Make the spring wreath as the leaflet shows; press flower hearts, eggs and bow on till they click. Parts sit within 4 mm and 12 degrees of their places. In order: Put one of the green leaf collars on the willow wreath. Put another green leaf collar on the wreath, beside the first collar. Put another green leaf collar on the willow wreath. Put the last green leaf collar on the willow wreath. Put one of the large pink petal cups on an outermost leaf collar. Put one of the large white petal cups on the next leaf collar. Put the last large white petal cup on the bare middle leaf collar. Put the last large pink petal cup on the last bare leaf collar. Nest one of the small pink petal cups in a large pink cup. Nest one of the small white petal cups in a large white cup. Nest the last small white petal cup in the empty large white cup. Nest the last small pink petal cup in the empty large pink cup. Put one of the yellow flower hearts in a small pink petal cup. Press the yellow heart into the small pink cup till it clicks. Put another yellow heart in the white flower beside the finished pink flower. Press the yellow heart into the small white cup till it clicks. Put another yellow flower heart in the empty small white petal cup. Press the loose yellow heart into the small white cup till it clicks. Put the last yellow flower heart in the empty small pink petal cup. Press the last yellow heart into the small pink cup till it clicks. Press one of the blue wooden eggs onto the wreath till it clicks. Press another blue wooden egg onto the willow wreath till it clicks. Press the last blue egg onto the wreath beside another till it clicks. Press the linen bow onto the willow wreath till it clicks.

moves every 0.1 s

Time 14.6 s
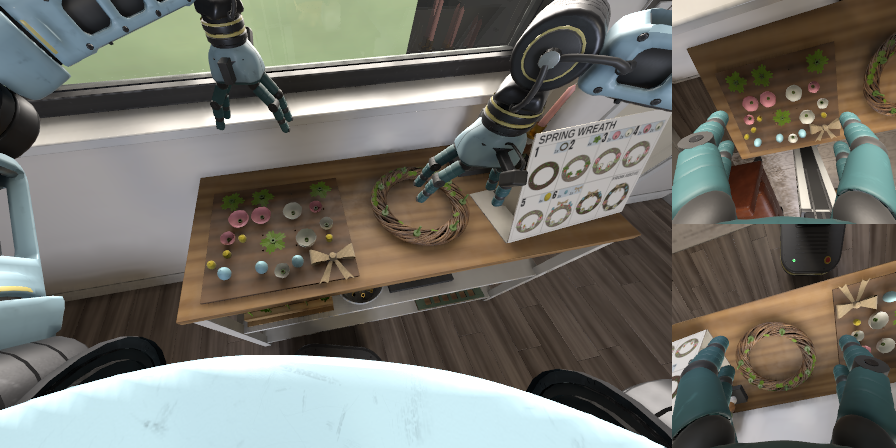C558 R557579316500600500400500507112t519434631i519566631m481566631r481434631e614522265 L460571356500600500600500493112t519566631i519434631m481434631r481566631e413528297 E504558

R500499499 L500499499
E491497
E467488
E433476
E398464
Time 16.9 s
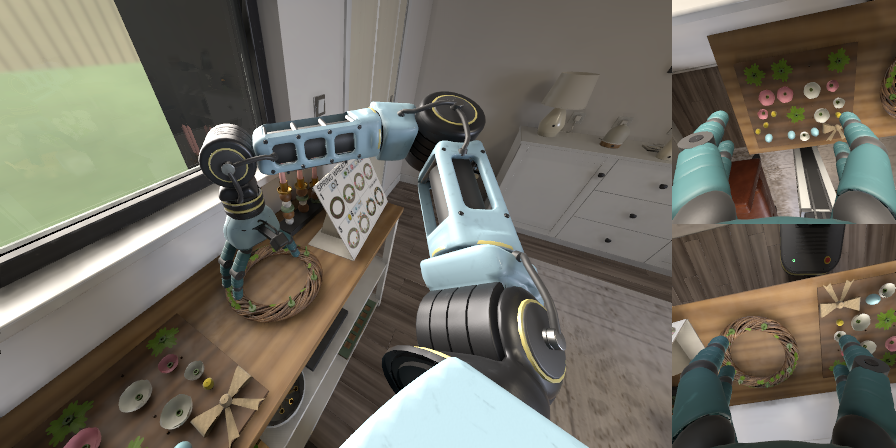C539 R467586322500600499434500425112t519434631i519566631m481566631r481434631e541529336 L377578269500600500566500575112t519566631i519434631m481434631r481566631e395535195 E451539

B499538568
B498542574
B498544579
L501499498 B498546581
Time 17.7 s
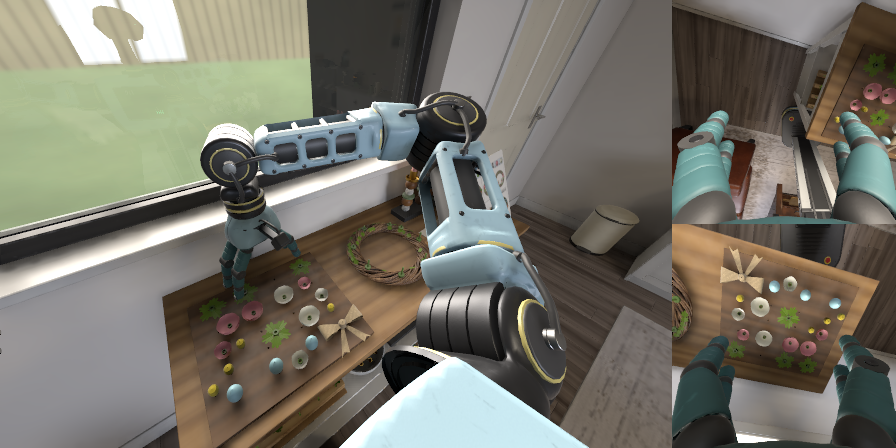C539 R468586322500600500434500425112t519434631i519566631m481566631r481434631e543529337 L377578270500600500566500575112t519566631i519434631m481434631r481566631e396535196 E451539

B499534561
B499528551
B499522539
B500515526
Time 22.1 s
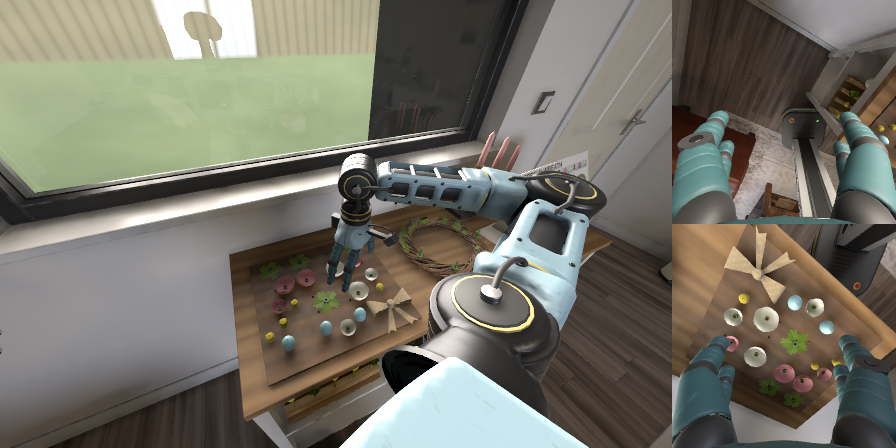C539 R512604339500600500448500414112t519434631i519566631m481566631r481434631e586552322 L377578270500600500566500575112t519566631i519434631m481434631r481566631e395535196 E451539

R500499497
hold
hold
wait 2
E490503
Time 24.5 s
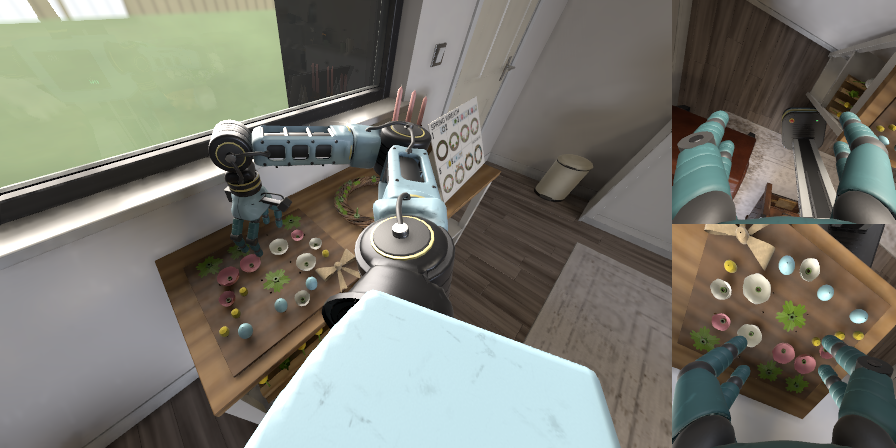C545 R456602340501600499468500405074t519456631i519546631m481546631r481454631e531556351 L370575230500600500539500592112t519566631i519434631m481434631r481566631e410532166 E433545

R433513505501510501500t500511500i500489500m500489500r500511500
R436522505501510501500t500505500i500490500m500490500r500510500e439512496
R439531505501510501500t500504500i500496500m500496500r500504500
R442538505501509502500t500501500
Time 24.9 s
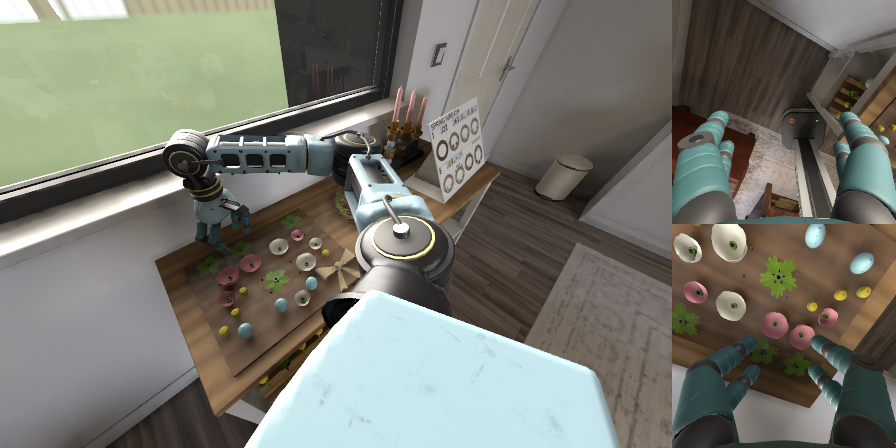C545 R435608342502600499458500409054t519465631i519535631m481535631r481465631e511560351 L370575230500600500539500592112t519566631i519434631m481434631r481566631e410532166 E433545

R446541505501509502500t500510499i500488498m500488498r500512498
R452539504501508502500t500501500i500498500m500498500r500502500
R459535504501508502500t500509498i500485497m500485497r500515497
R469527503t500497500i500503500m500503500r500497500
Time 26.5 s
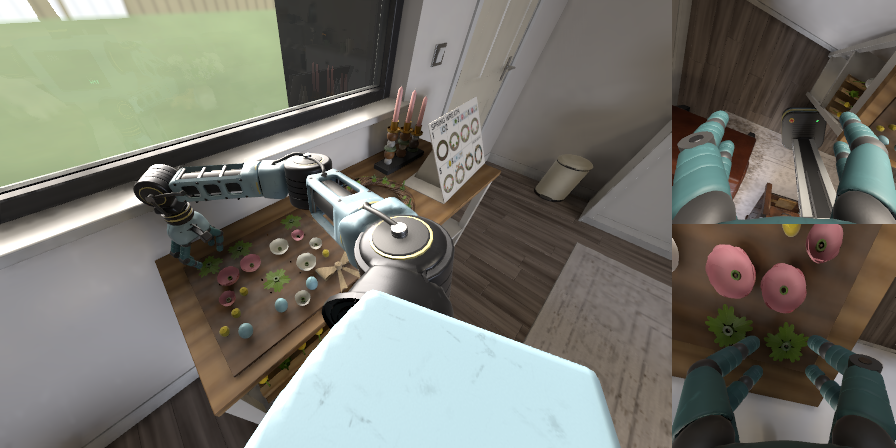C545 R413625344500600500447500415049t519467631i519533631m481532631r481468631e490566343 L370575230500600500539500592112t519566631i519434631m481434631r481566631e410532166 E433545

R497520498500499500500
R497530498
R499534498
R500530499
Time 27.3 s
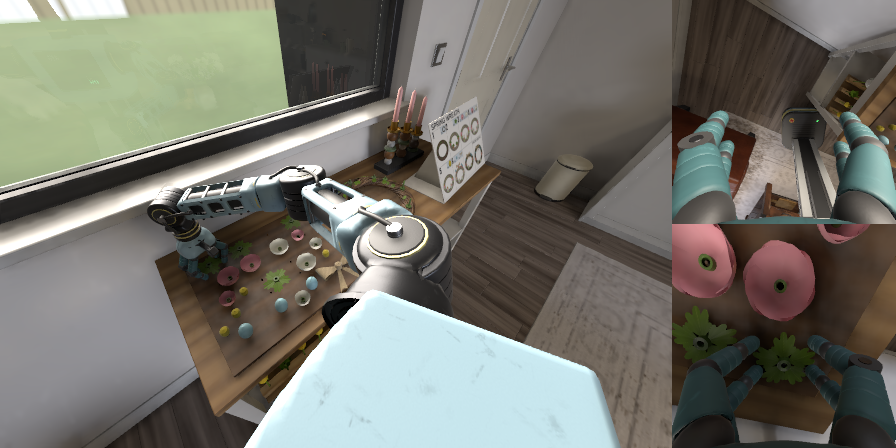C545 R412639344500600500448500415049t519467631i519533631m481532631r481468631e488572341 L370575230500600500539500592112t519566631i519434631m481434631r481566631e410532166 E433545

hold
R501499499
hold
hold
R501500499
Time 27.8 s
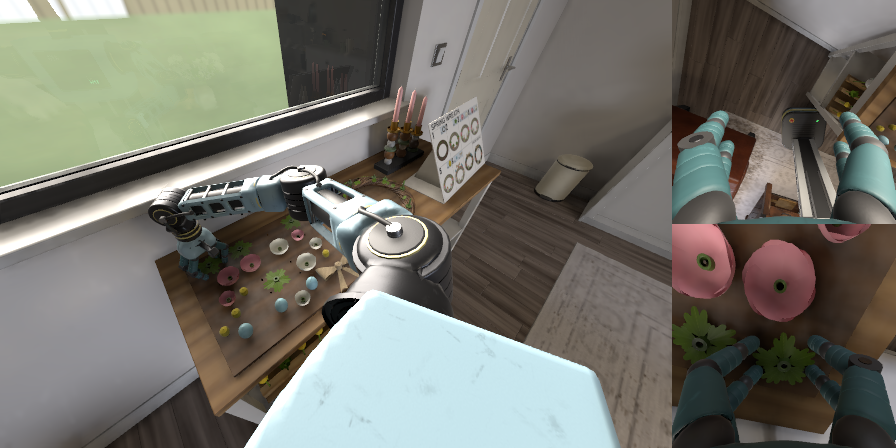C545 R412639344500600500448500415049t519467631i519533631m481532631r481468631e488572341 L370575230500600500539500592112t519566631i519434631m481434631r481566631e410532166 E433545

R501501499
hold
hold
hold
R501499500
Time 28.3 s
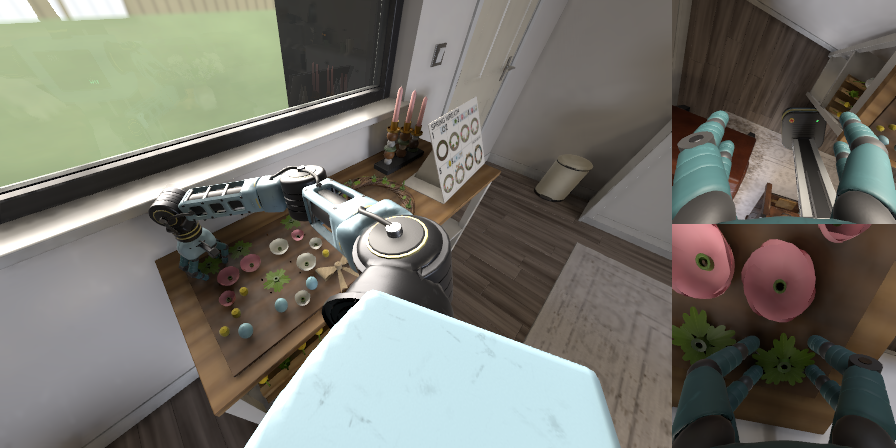C545 R412639344500600500448500415049t519467631i519533631m481532631r481467631e488572341 L370575230500600500539500592112t519566631i519434631m481434631r481566631e410532166 E433545

R501498500
R500497500m500501501r500499501
R499498500
R499498500
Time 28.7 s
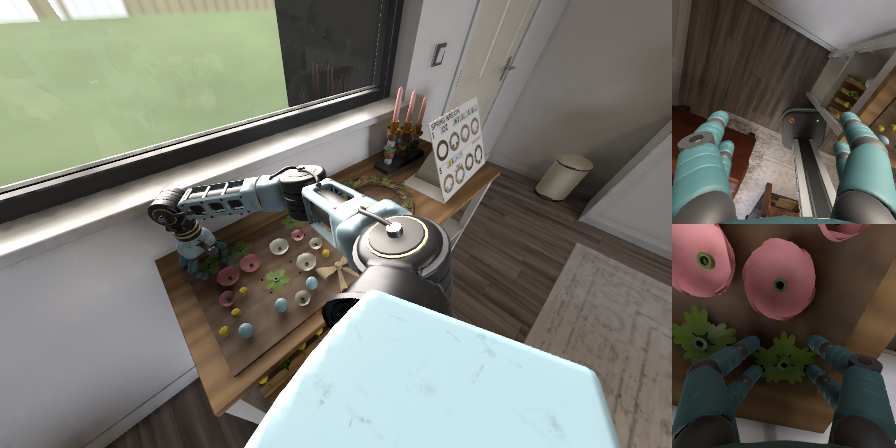C545 R412639344500600500448500415049t519467631i519533631m481533631r481466631e488572341 L370575230500600500539500592112t519566631i519434631m481434631r481566631e410532166 E433545

hold
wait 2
Rt500505500i500495500m500495499r500505499
hold
Rt500505500i500495500m500495499r500505499
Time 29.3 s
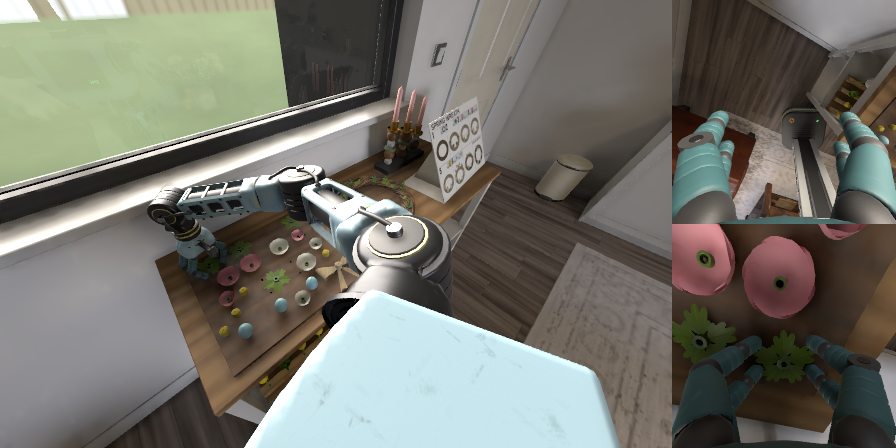C545 R412639344500600500448500415043t519471631i519530631m481531631r481469631e488572341 L370575230500600500539500592112t519566631i519434631m481434631r481566631e410532166 E433545

Rt500505500i500495500m500495500r500505500
Rt500505500i500495500m500496500r500505500
Rt500504500i500495500m500496500
Rt500504500i500495500m500496500r500505500
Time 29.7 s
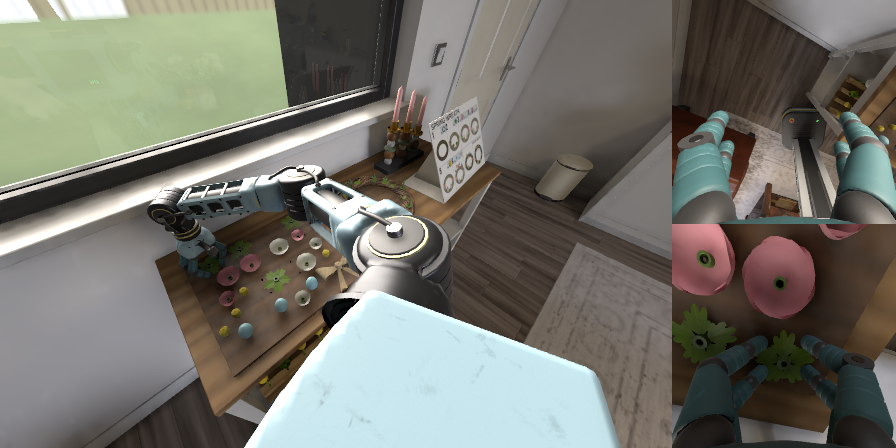C545 R412639344500600500448500415032t519476631i519524631m481526631r481474631e488572341 L370575230500600500539500592112t519566631i519434631m481434631r481566631e410532166 E433545

Rt500504500i500495500m500496500
Rt500504500i500495500m500496500r500504500
Rt500504500i500495500m500496500r500505500
Rt500504500i500495500m500496500
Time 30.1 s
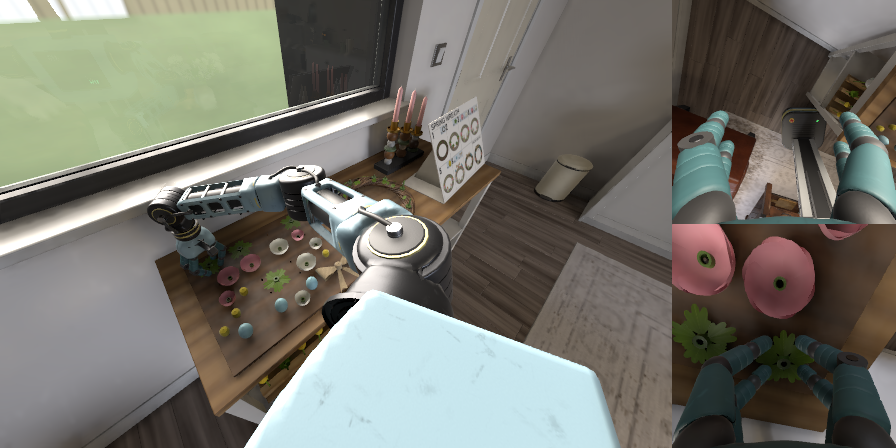C545 R412639344500600500448500415022t519481631i519519631m481522631r481478631e488572341 L370575230500600500539500592112t519566631i519434631m481434631r481566631e410532166 E433545

Rt500504500i500495500m500496500r500504500
Rt500504500i500495500m500501500r500504500
Rt500504500i500495500r500504500
Rt500504500i500495500r500504500
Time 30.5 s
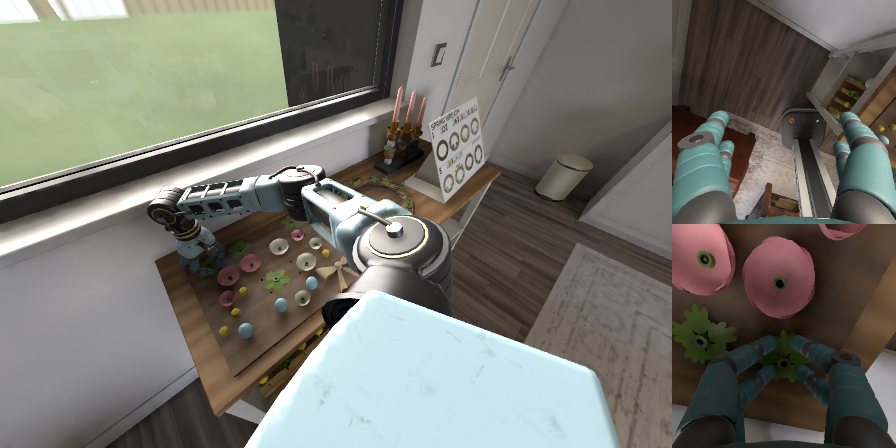C545 R412639344500600500448500415011t519486631i519513631m481521631r481483631e488572341 L370575230500600500539500592112t519566631i519434631m481434631r481566631e410532166 E433545

Rt500504500i500495500r500504500
Rt500504500i500495500r500504500
Rt500504500i500495500r500504500
Rt500504500i500495500r500504500
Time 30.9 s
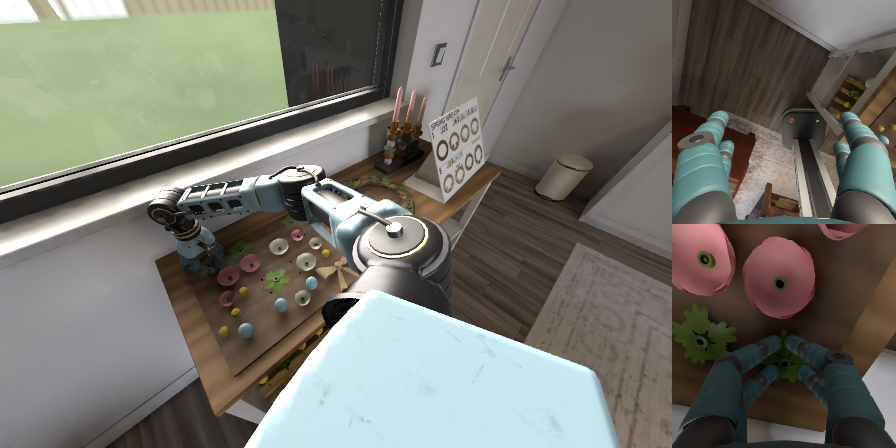C545 R412639344500600500447500415001t519490631i519508631m481522631r481487631e488572341 L370575230500600500539500592112t519566631i519434631m481434631r481566631e410532166 E433545

Rt500504500r500504500
Rt500504500r500504500
Rt500502499i500496498m500497499r500502499
Rt500503498i500494497m500495499r500503498
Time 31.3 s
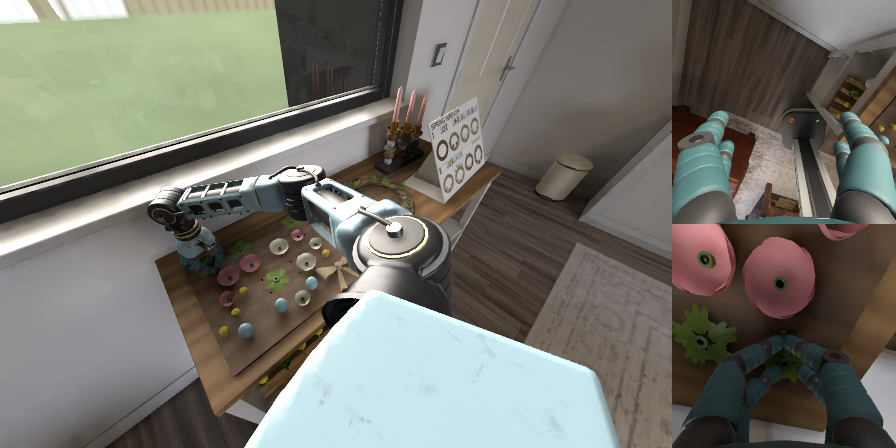C545 R412639344500600500447500415000t519493631i519506632m481522631r481490631e488572341 L370575230500600500539500592112t519566631i519434631m481434631r481566631e410532166 E433545

Rt500503498i500493497m500494499r500504498
R501496499
R501490499
R501479499r500502500
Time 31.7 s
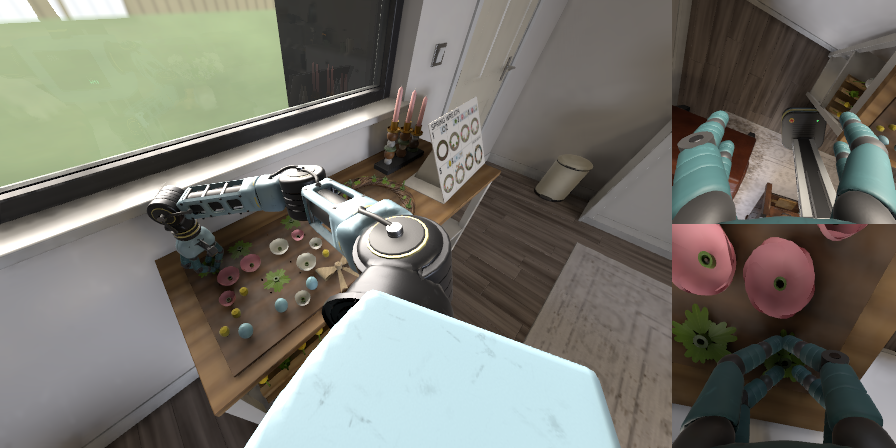C545 R412638344500600500448500415000t519493631i519505631m481516630r481493629e488571341 L370575230500600500539500592112t519566631i519434631m481434631r481566631e410532166 E433545

R501468499
R501463499i500495498
R501465500t500502500i500499500m500498501r500501502
R501474499
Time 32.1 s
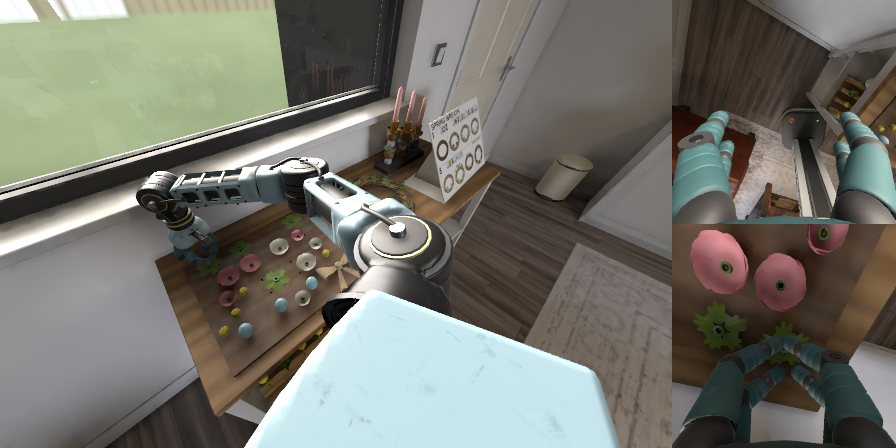C545 R412628344500600500448500415000t519493631i519506631m481516630r481494630e489568342 L370575230500600500539500592112t519566631i519434631m481434631r481566631e410532166 E433545

Ri500499500m500498501r500502501
R501493499m500497501
Rm500496500
Rt500500499m500496500
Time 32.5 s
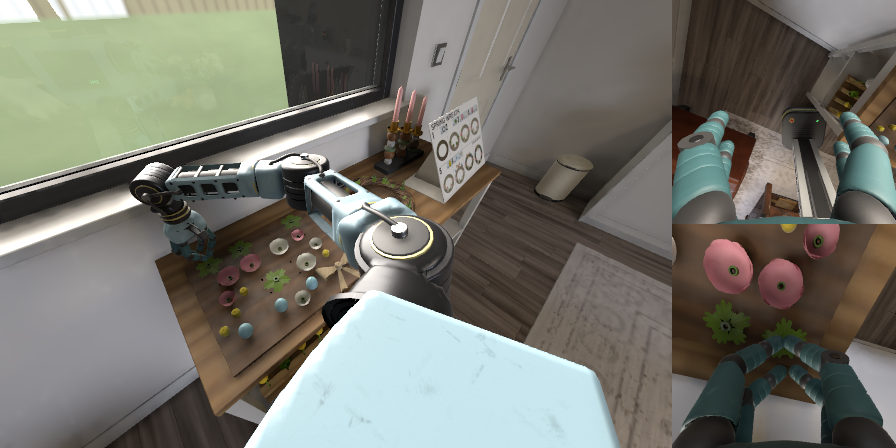C545 R412624344500600500447500415000t519493631i519507632m481513631r481496631e489566343 L370575230500600500539500592112t519566631i519434631m481434631r481566631e410532166 E433545

Rm500495500
R501500499t500494500i500507499m500501500r500491500
R501503499500498500500t500483500i500518499m500514500r500480500
R501506499500496500500t500476500i500526499m500523500r500473500
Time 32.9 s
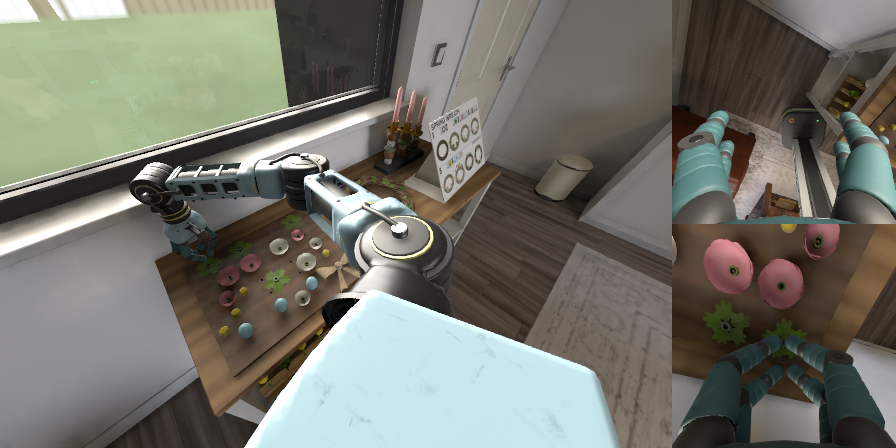C545 R412624344500600500448500415009t519487631i519512631m481513631r481489631e489566343 L370575230500600500539500592112t519566631i519434631m481434631r481566631e410532166 E433545

R501506499i500521500r500478500
hold
Rt500496500
hold
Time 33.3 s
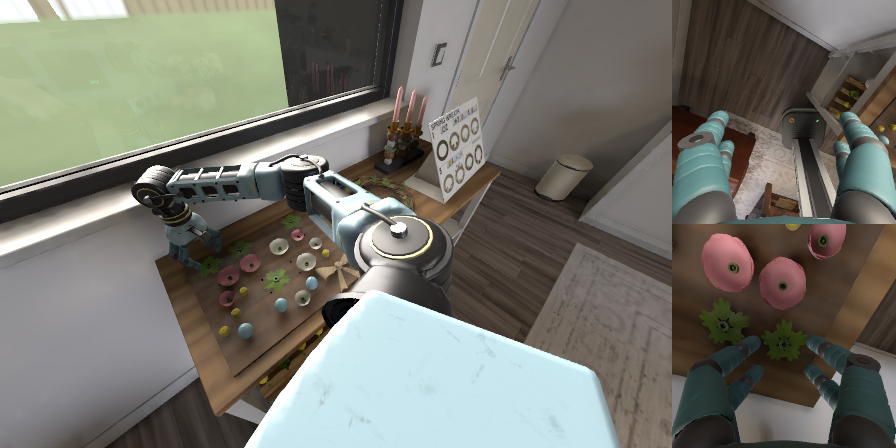C545 R412626344500600500451500413048t519467631i519532631m481532631r481467631e489567342 L370575230500600500539500592112t519566631i519434631m481434631r481566631e410532166 E433545

hold
hold
R501509499
R501519499
R501528499
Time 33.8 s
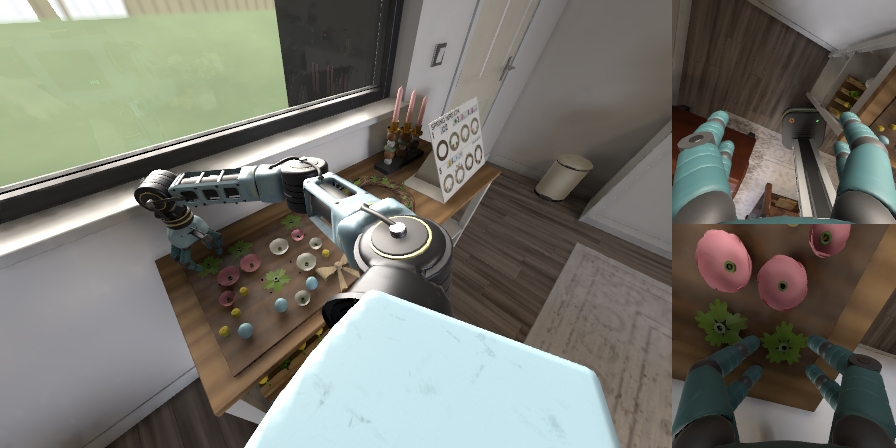C545 R412630344500600500451500413049t519467631i519532631m481533631r481467631e488568342 L370575230500600500539500592112t519566631i519434631m481434631r481566631e410532166 E433545

R501530499
R501526499
R501520499
R501512499
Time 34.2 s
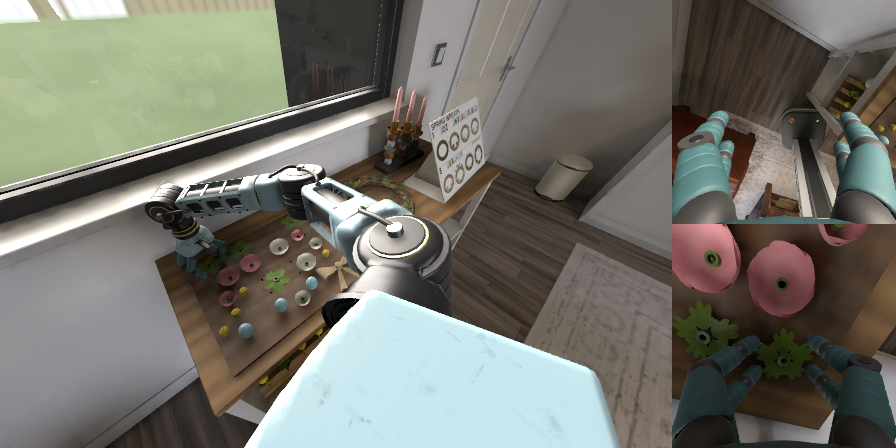C545 R412638344500600500451500413049t519467631i519532631m481533631r481467631e488571341 L370575230500600500539500592112t519566631i519434631m481434631r481566631e410532166 E433545

hold
hold
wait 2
Rt500505500i500495500m500495500r500505500
hold
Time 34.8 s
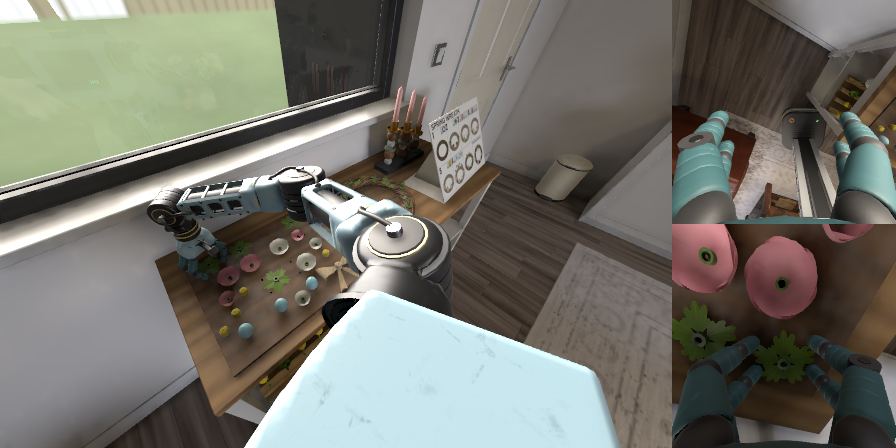C545 R412639344500600500451500413048t519468631i519532631m481532631r481467631e488572341 L370575230500600500539500592112t519566631i519434631m481434631r481566631e410532166 E433545

Rt500505500i500495500m500495500r500505500
Rt500505500i500494500m500495500r500505500
Rt500505500i500494500m500495500r500505500
Rt500505500i500494500m500495500r500505500
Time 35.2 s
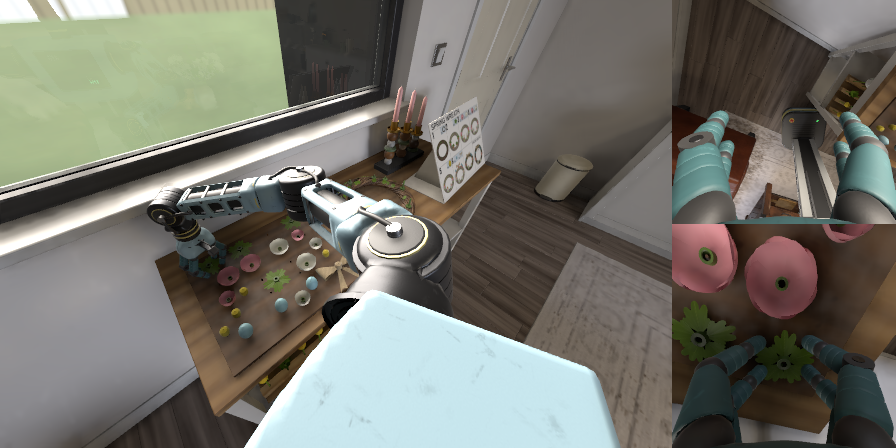C545 R412639344500600500451500413034t519475631i519525631m481526631r481473631e488572341 L370575230500600500539500592112t519566631i519434631m481434631r481566631e410532166 E433545

Rt500505500i500494500m500494500r500505500
Rt500505500i500494500m500495500r500501500
Rt500505500i500494500m500494500r500500499
Rt500505500i500494500m500494500
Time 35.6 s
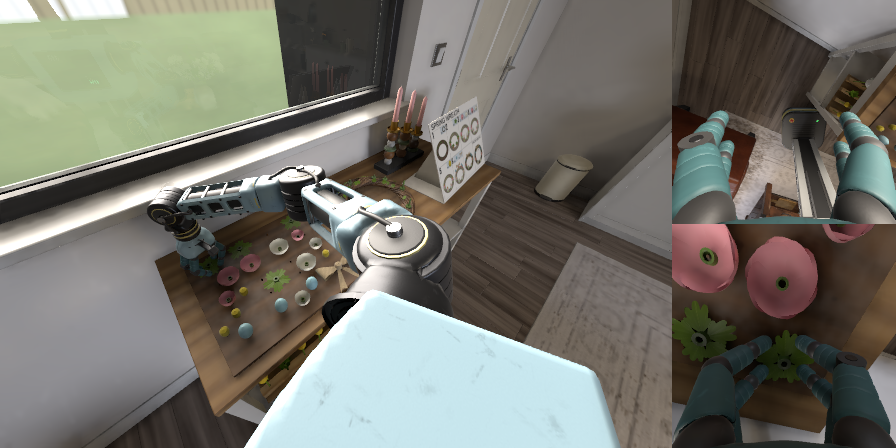C545 R412639344500600500450500413022t519481631i519518631m481521631r481474631e488572341 L370575230500600500539500592112t519566631i519434631m481434631r481566631e410532166 E433545

Rt500505500i500494500m500494500
Rt500505500i500494500m500494500
Rt500505500i500494500m500494500r500500501
Rt500505500i500494500m500494500
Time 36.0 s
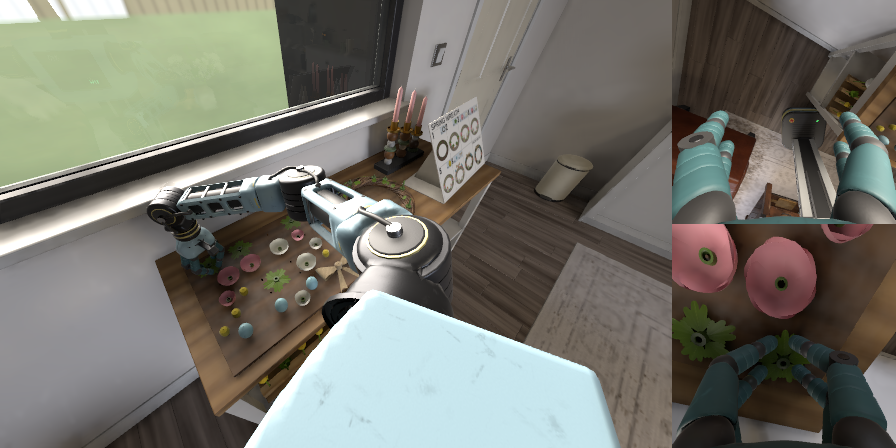C545 R412639344500600500451500413009t519487631i519512631m481516631r481473631e488572341 L370575230500600500539500592112t519566631i519434631m481434631r481566631e410532166 E433545

Rt500505500i500494500m500494500
Rt500505500i500494500m500494500
Rt500500499m500494500
Rt500499499m500497499r500500499
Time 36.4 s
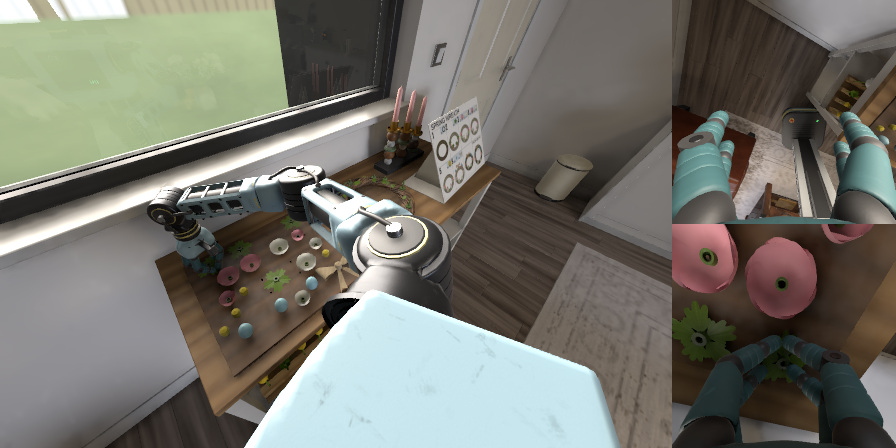C545 R412639344500600500451500413000t519490632i519506631m481510632r481473632e488572341 L370575230500600500539500592112t519566631i519434631m481434631r481566631e410532166 E433545

Rt500505498i500496498m500495498r500507498
Rt500509497i500492495m500491495r500513497
Rt500512496i500489494m500487494r500516496
hold
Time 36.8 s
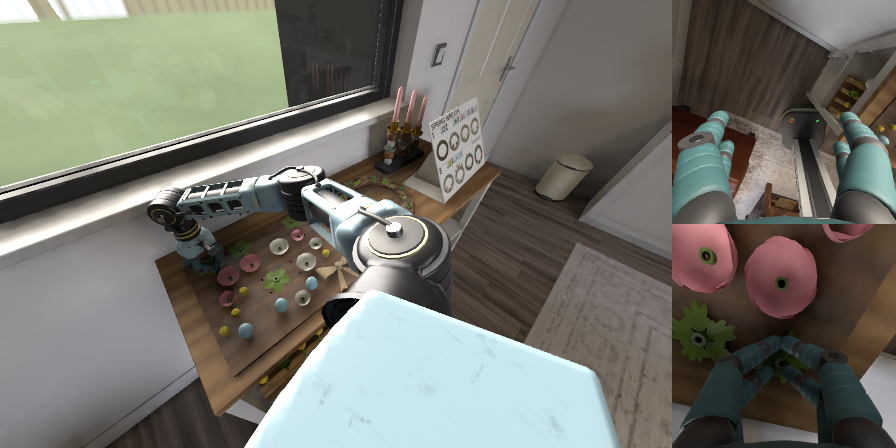C545 R412639344500600500451500413000t519492631i519503630m481504629r481482629e488572341 L370575230500600500539500592112t519566631i519434631m481434631r481566631e410532166 E433545

R502496500t500508496i500491495m500494497r500505498
R502490500i500489494m500494497r500502499
R502479500
R502468500
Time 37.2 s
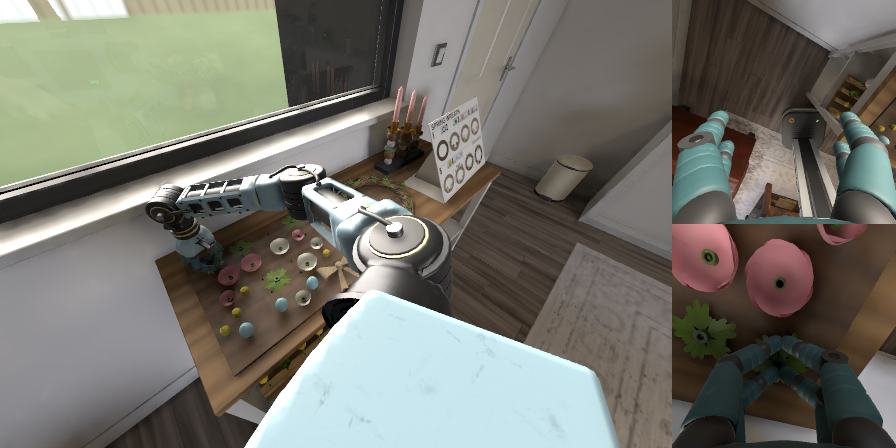C545 R412636344500600500450500413000t519492630i519503630m481501627r481487628e488571341 L370575230500600500539500592112t519566631i519434631m481434631r481566631e411532166 E433545

R501463499t500509497r500502500
R501465499
R501474499t500503501i500501501m500504504r500498503
Rt500503500r500499503
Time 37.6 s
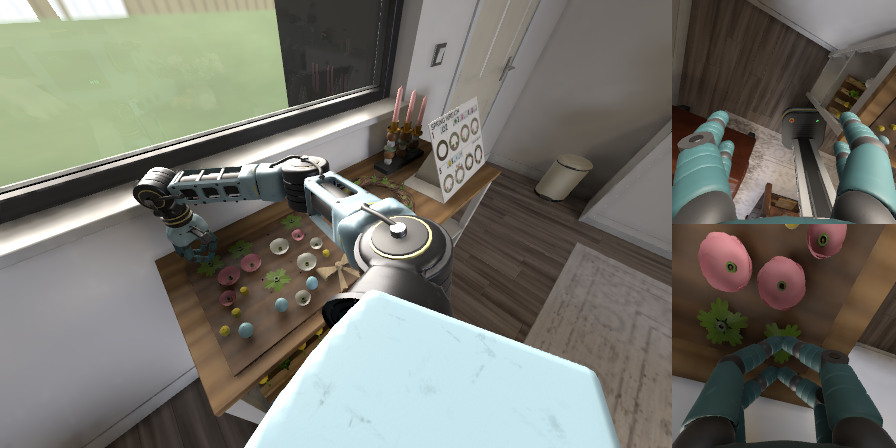C545 R412626344500600500450500413000t519493631i519504630m481500628r481486629e489567343 L370575230500600500539500592112t519566631i519434631m481434631r481566631e410532166 E433545

R501493499t500503500r500500502
Ri500498500r500503501
Rr500504500
Rr500504500
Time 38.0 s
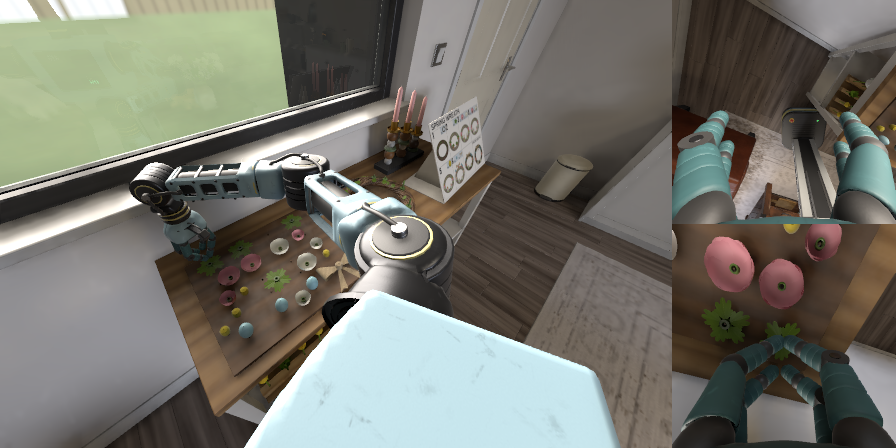C545 R412624344500600500450500413000t519493632i519507632m481504631r481487631e489567343 L370575230500600500539500592112t519566631i519434631m481434631r481566631e410532166 E433545

Rr500505500
Rt500497499i500503499m500505500r500502500
R501499500500494500500t500485499i500515499m500517500r500490500
R501499501500486500500t500474499i500526499m500528500r500477500
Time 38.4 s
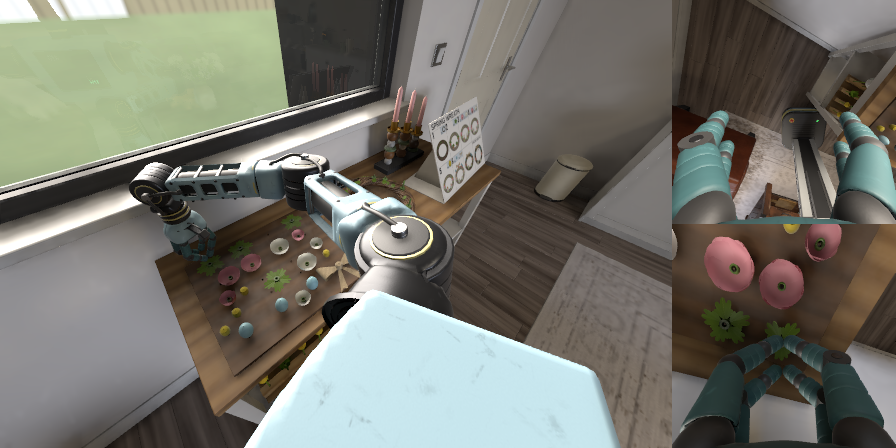C545 R412624344500600500451500413004t519489631i519510632m481509631r481489631e489567343 L370575230500600500539500592112t519566631i519434631m481434631r481566631e410532166 E433545

R501499501500479500500
R500500501500475500500
R500500502500474500500
R500500502500473500500
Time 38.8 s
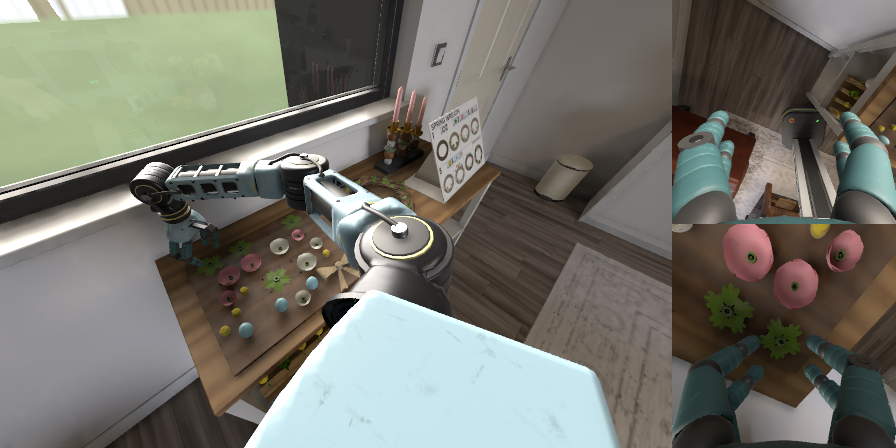C545 R412624345500600500474500403048t519467631i519532631m481532631r481468631e489566343 L370575230500600500539500592112t519566631i519434631m481434631r481566631e410532166 E433545

R500500502500474500500
R501500501500474500500
R501500501500474500500
R501501501501474501500
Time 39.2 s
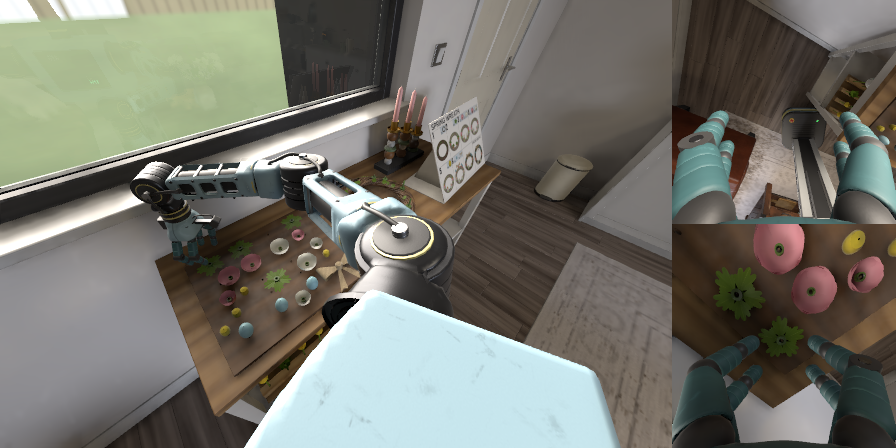C545 R412625345500600500503500400050t519467631i519533631m481533631r481467631e488566342 L370575230500600500539500592112t519566631i519434631m481434631r481566631e410532166 E433545

R501501501501474501500
R500501501500474500500
R501501501500474500500
R500501501500473500500
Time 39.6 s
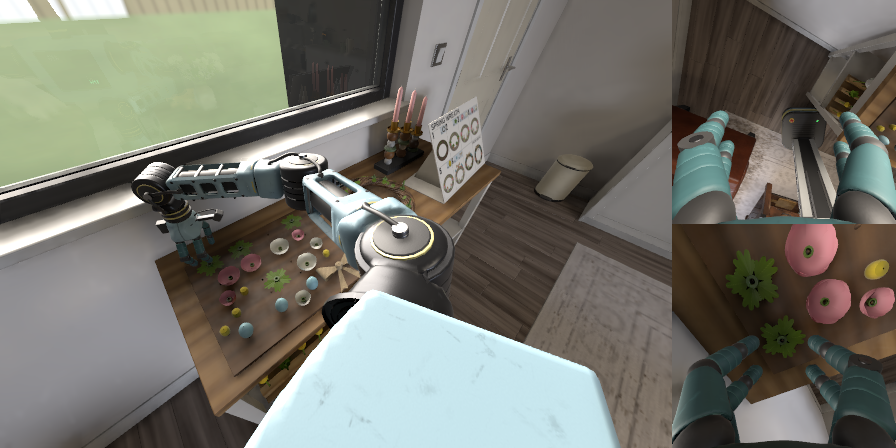C545 R411625346500600500531500405050t519467631i519533631m481533631r481467631e488566342 L370575230500600500539500592112t519566631i519434631m481434631r481566631e410532166 E433545

R501501501500474500500
R501501501500474500500
R501501501500474500500
R500501501500474500500
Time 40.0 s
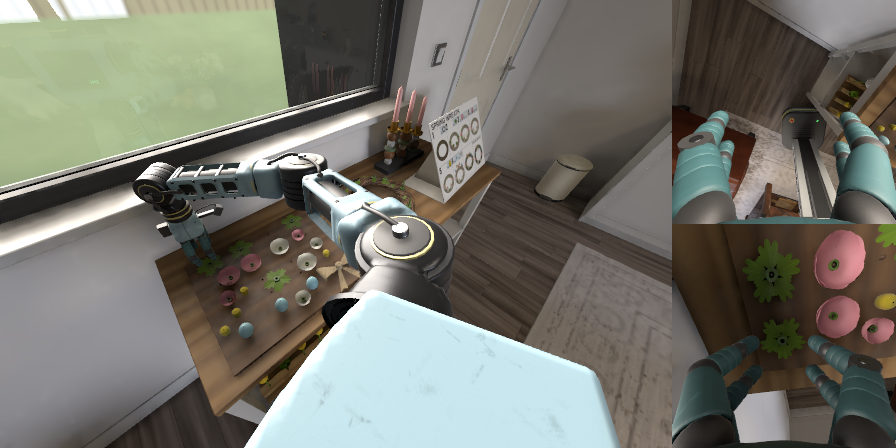C545 R411626347500600500557500418050t519467631i519533631m481533631r481467631e488566342 L370575230500600500539500592112t519566631i519434631m481434631r481566631e410532166 E433545

R500500502500474500500
R500500502500474500500
R501500502500474500500
R501500502501474500500
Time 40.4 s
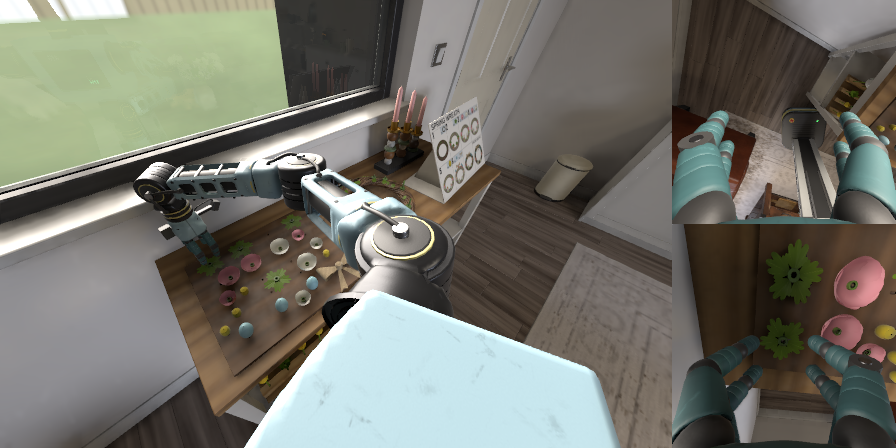C545 R411626347500600500578499438050t519467631i519533631m481533631r481467631e488566342 L370575230500600500539500592112t519566631i519434631m481434631r481566631e410532166 E433545

R500500501501474501500
R500499502500474501500
R500499502500474500500
R500499502500476500500
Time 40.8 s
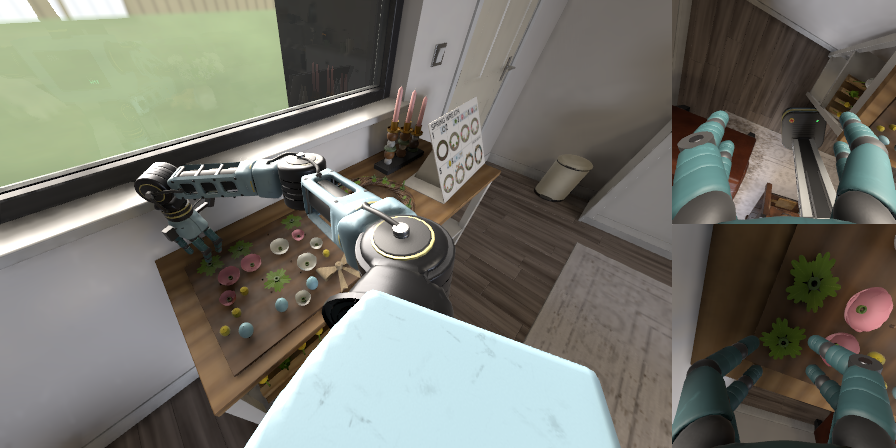C545 R411626348500600500593500462050t519467631i519533631m481533631r481467631e487566342 L370575230500600500539500592112t519566631i519434631m481434631r481566631e410532166 E433545

R501499501500482500500
hold
R501499500
hold
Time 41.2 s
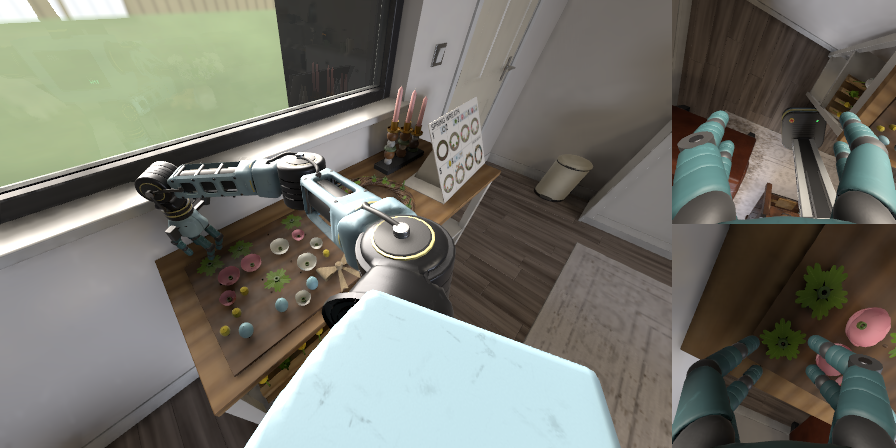C545 R411626349500600500597500477050t519467631i519533631m481533631r481467631e487565342 L370575230500600500539500592112t519566631i519434631m481434631r481566631e410532166 E433545

hold
hold
R501509500
R500518500
R501528500501499500500
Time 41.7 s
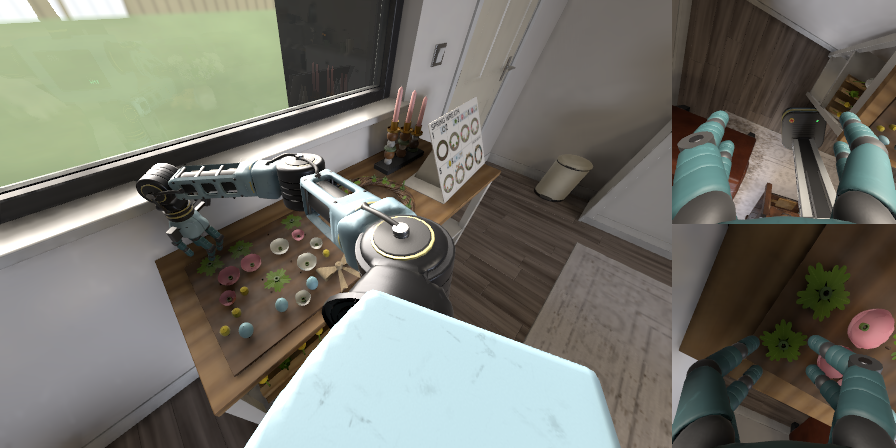C545 R411628349500600500597500477050t519467631i519533631m481533631r481467631e487566342 L370575230500600500539500592112t519566631i519434631m481434631r481566631e410532166 E433545

R501531500
R501527500
R501520500
R501511499
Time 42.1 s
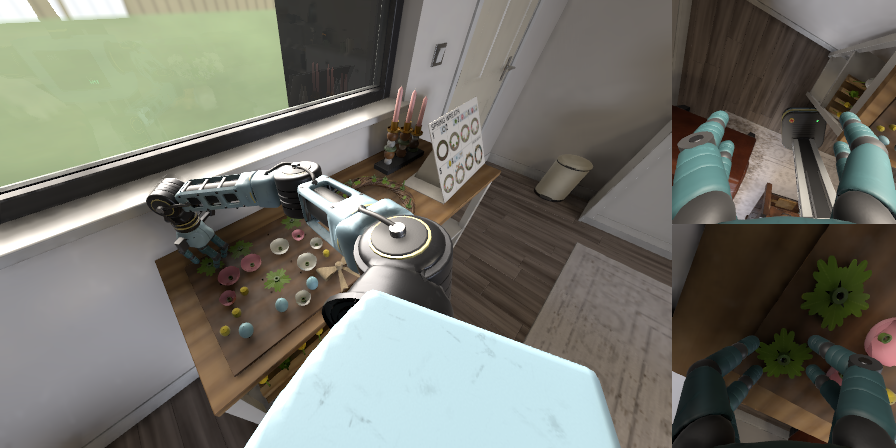C545 R411637349500600500598500478050t519467631i519533631m481533631r481467631e486570340 L370575230500600500539500592112t519566631i519434631m481434631r481566631e410532166 E433545

R501505499
hold
hold
hold
Rt500505500i500495500m500495500r500505500
